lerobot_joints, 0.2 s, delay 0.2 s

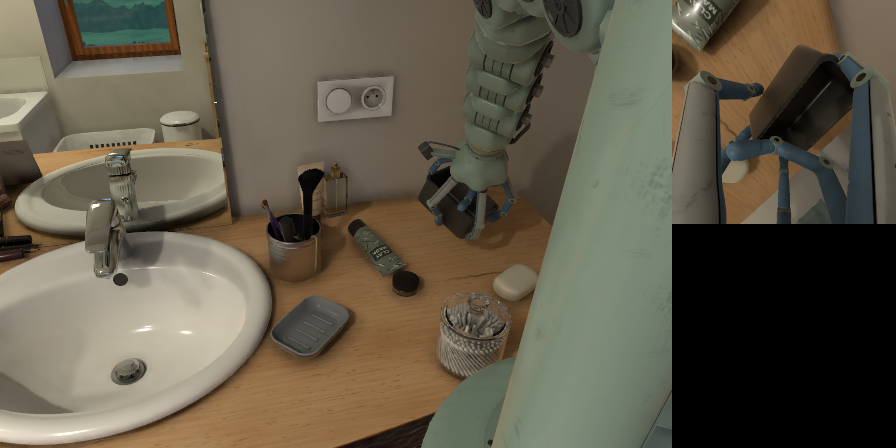R joints 33 17 -19 22 54 5 35, 627 -186 952, 42 -16 -89, 8 -97 21, 81, tips 0 -53 191, 89 -29 192, -23 -32 116, -28 39 196, -46 -15 196. Torso joints 242. Camera -141 237 1488, 81 -18 -56, -22 -98 0
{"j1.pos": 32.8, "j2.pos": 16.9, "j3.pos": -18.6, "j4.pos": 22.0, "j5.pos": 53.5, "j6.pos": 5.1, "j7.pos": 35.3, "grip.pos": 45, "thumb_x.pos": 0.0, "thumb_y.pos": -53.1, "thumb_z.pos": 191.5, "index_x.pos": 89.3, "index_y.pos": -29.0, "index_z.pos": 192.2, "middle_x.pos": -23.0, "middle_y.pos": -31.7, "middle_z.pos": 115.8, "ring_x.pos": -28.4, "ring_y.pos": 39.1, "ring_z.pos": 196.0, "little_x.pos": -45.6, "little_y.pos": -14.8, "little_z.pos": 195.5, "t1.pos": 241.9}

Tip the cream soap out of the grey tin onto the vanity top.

{"j1.pos": 44.3, "j2.pos": 18.1, "j3.pos": -29.7, "j4.pos": 16.7, "j5.pos": 24.3, "j6.pos": 9.5, "j7.pos": 63.3, "grip.pos": 37, "thumb_x.pos": 0.0, "thumb_y.pos": -53.6, "thumb_z.pos": 192.0, "index_x.pos": 68.8, "index_y.pos": -22.5, "index_z.pos": 196.6, "middle_x.pos": -22.8, "middle_y.pos": -31.6, "middle_z.pos": 116.0, "ring_x.pos": -21.4, "ring_y.pos": 31.2, "ring_z.pos": 194.9, "little_x.pos": -34.2, "little_y.pos": -11.0, "little_z.pos": 194.5, "t1.pos": 240.3}
